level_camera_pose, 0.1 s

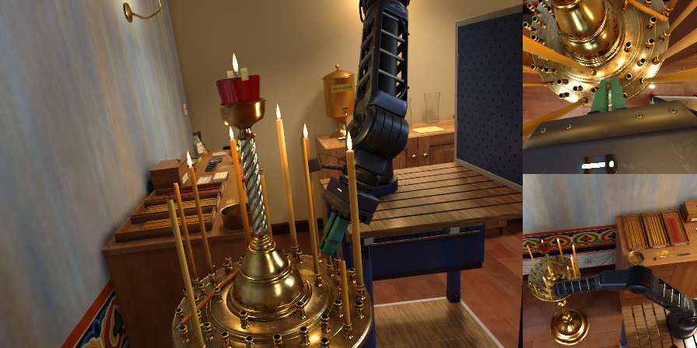R 80 323 604, -49 86 -10, -21 0 98, 7. Camera 478, -4 27 96, 99 14 0
R520581401451586490479500598007

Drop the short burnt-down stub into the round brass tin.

R520577401451586490479500598000
